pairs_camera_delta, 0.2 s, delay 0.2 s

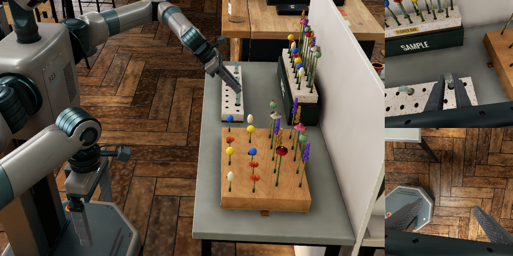R -222 210 978, 1 81 58, -17 58 -80, 128. L 173 -155 1608, 66 63 40, -7 58 -81, 20. Base. Camera 926, -1 -81 -58

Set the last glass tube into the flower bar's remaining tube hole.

R: position x=+0 y=+0 z=+0 rotation rx=+0.0 ry=+0.0 rz=+0.0 | L: position x=-1 y=+26 z=+19 rotation rx=-0.1 ry=+0.1 rz=-0.2 grip=-4 | base forward=+0 left=+0 turn_left=+0.0
